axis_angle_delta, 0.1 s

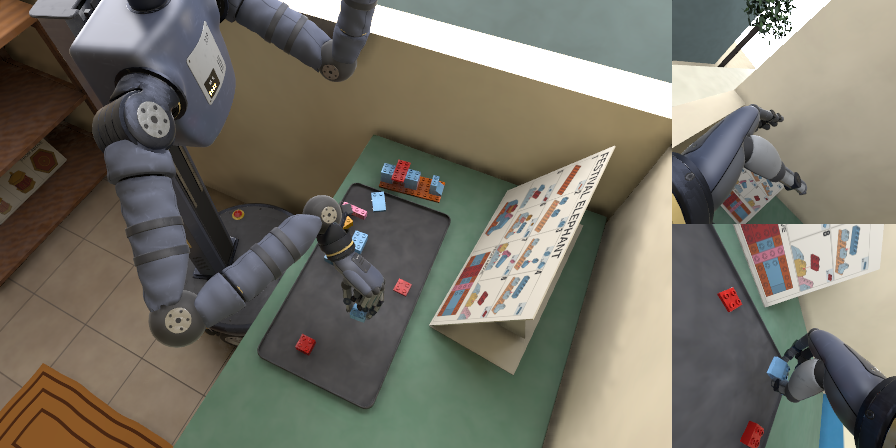R 470 -373 873, -11 -52 -84, 97 -22 1, 13, tips 16 27 124, 15 67 125, 7 44 63, -10 41 57, -22 41 51. L 600 9 1360, 30 -95 -1, -95 -30 5, 96, tips 15 12 123, 21 -106 124, 4 -106 125, -13 -107 122, -28 -104 102. Camera 520 -726 1785, -12 51 -85, 99 14 -5

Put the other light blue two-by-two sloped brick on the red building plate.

right position: 0.2 4.0 0.5; rotation: 0.01 0.02 1.00 9.5; gripper: 0.0; thumb: 0.4 3.2 -1.3; index: 0.5 -3.0 -1.3; middle: 0.0 0.0 0.0; ring: 0.0 0.1 -0.1; little: 0.0 0.0 0.0
left position: 0.0 0.0 0.0
